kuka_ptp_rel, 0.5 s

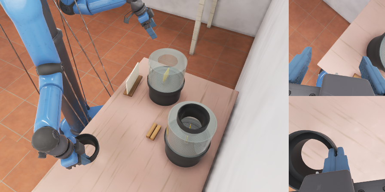R joints 58 -6 104 20 -100 -89, 309 -440 928, 26 21 -94, 57 -82 -2, 4. L joints 12 -30 139 -4 -79 8, 343 288 1037, 47 17 -87, 34 -94 0, 94. Torso joints 831. Base. Camera 634 -689 1728, -21 60 -77, 94 33 0

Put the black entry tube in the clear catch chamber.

R: PTP_REL {A1 -18.12, A2 -4.02, A3 15.91, A4 -0.30, A5 -4.35, A6 20.73}
R: GRIP(0.0)
L: PTP_REL {A1 -0.06, A2 -0.01, A3 0.00, A4 -0.02, A5 0.01, A6 0.07}
